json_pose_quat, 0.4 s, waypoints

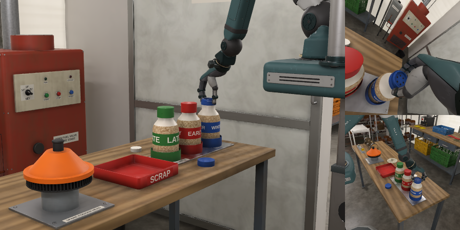R 553 -133 181, 0 0 -100, 96 -29 0, 49, tips 14 13 124, 22 78 125, 4 78 125. Camera -489 1267 430, 65 -74 -17, -75 -66 0
{"arm": {"position": [0.553, -0.133, 0.181], "rotation": [0.000, -0.802, -0.597, 0.000], "gripper": 0.049, "thumb": [0.014, 0.013, 0.124], "index": [0.022, 0.078, 0.125], "middle": [0.004, 0.078, 0.125]}}

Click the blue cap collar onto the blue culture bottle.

{"arm": {"position": [0.554, -0.133, 0.162], "rotation": [0.000, -0.802, -0.598, -0.001], "gripper": 0.034, "thumb": [0.020, 0.064, 0.105], "index": [0.020, 0.044, 0.114], "middle": [0.005, 0.059, 0.119]}}
